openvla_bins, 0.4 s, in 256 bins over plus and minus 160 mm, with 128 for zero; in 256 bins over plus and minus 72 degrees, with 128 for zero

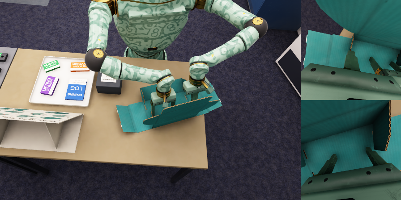R 62 52 1073, 2 68 73, -96 21 -18, 90. L 211 4 1042, 4 71 70, -95 24 -19, 0. Base. Camera 1745, 6 -46 -88

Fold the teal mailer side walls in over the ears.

128 128 128 128 128 128 209 126 126 132 128 128 128 0 128 128 128
